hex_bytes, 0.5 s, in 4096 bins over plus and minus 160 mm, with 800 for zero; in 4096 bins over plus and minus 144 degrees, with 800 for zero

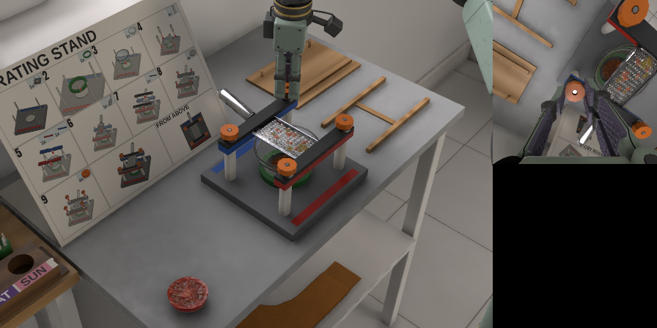R 79 735 1000, 0 100 0, -16 0 -99, 29. Base. Camera 882, 0 68 73, 100 0 0

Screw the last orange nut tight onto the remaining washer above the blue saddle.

8007FF80D8027FEB83FFF800800800
